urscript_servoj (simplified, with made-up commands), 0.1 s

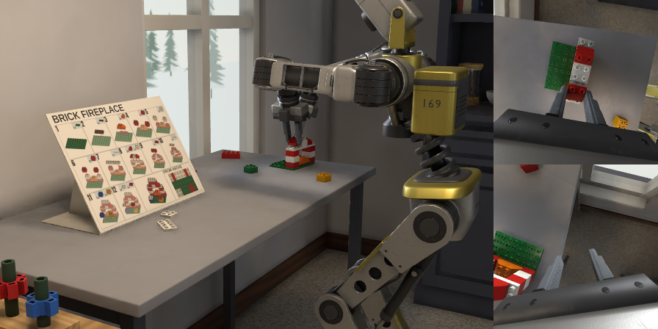R joints 106 63 -121 94 -84 60 3, 494 -348 72, 21 10 -97, 43 -90 0, 50. L joints 93 -5 -98 73 -80 70 -22, 418 -148 98, -4 -24 -97, -99 15 0, 31. Torso joints 309. Base. Camera -439 1731 479, 47 -86 -22, -88 -48 0
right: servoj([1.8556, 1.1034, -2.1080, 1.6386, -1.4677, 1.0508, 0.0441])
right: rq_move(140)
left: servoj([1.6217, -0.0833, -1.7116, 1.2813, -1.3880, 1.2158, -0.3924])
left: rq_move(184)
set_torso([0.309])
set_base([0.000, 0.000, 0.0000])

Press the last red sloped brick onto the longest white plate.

left: servoj([1.6222, -0.0860, -1.7115, 1.2785, -1.3882, 1.2161, -0.3906])
left: rq_move(255)
set_base([0.000, 0.000, 0.0001])
